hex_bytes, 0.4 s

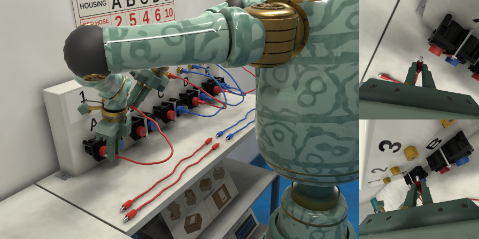R -167 363 994, -60 79 -13, 66 58 47, 13. L -218 463 854, -17 98 10, 33 -4 94, 15. Base. Camera 554, -3 40 92, 100 6 0

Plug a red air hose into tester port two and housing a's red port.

80E61687199A622612FF37F48C18367A5801AFDFF2800800800
